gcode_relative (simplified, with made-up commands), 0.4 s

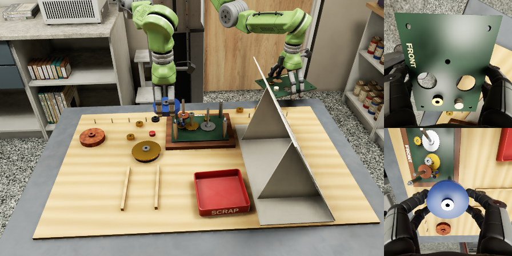R 592 -90 161, 0 0 -100, 100 -9 0, 68, tips 19 -43 146, 18 41 146, -18 41 146, -18 -42 146. L 395 382 66, 0 0 -100, 97 25 0, 126, tips 18 74 145, 18 -76 144, -18 -76 144, -18 73 145. Base. Camera 1405 -113 698, -78 10 -61, 14 99 -2

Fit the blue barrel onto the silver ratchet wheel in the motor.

T1 G91 G1 X-22.7 Y93.0 Z0.4 A0.0 B0.0 C0.0 S53.5
T2 G91 G1 X0.1 Y0.4 Z-0.2 A0.0 B0.0 C0.0 S118.9
T2 M100 (ring) 0.0 1.0 0.0
